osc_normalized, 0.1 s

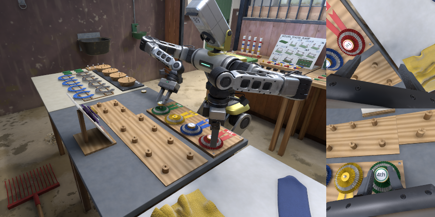R 388 -11 76, 63 21 -75, 32 -95 0, 34. L 412 430 130, 1 0 -100, 65 76 1, 95. Base. Camera 849 867 537, -42 -78 -45, -88 47 0

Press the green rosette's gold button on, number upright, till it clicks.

[-0.005, -0.001, -0.040, 0.000, 0.000, 0.000, 1.00, 0.000, 0.000, 0.000, 0.000, 0.000, 0.000, -0.73, 0.000, 0.000, 0.000]
